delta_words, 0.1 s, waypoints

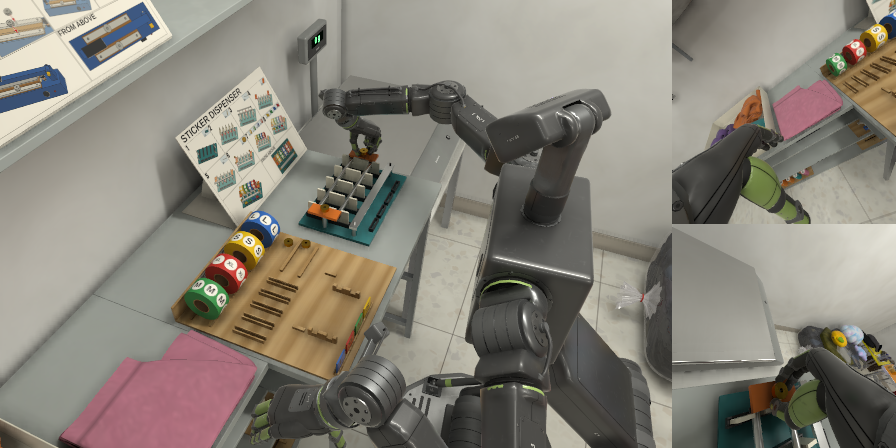R 84 931 1328, 0 100 0, 88 0 47, 20, tips 17 31 124, 24 67 126, 5 65 125, -10 43 56, -22 42 51. L -49 773 378, 1 100 0, 95 -1 -31, 96, tips 15 12 123, 21 -106 124, 4 -106 125, -13 -107 122, -28 -104 102. Base. Camera 1792, 0 68 73, 100 0 0

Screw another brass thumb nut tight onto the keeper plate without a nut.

R right 1 up 4 near 1 ccw 30 open 11t498494500i500504499m500504500r500497505l501498505 L right 1 up 1 tipleft 1 B500499500
